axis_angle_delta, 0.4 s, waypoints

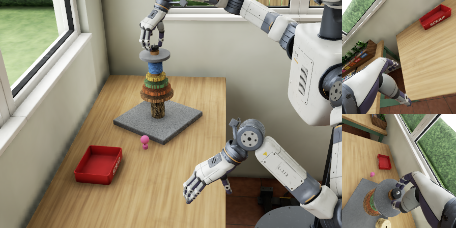R 594 -352 346, -1 0 -100, 82 57 -1, 40, tips 16 19 124, 24 74 125, 7 75 126, -10 40 62, -22 41 55. L 492 320 162, 0 0 -100, -100 0 0, 96, tips 15 12 123, 21 -106 124, 4 -106 125, -13 -107 122, -28 -104 102. Base. Camera 658 1204 958, -7 -86 -51, -99 10 -3

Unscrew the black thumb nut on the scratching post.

right position: 0.0 0.2 0.0; rotation: 0.00 0.00 -1.00 49.9; gripper: 4.0; thumb: 0.0 0.0 0.0; index: 0.0 0.0 0.0; middle: 0.0 0.0 0.0; ring: 0.0 0.0 0.3; little: 0.1 -0.2 0.4
left position: 0.0 0.0 0.0
base: 0.0 0.0 0.0
